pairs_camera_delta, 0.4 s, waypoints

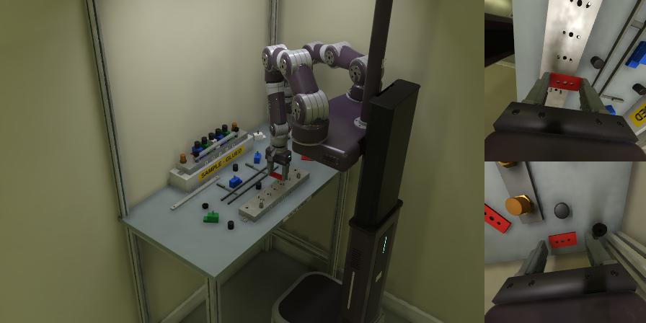R 207 -188 2681, 0 83 55, -78 -34 52, 72. L 145 52 2244, 1 81 59, -82 -33 46, 57. Base. Camera 1382, 0 -83 -56

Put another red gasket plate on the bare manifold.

R: position x=-1 y=+0 z=-1 rotation rx=+0.1 ry=+0.0 rz=+0.0 | L: position x=+19 y=+10 z=+12 rotation rx=+0.9 ry=+4.3 rz=+1.7 grip=-10 | base forward=+0 left=+0 turn_left=+0.0
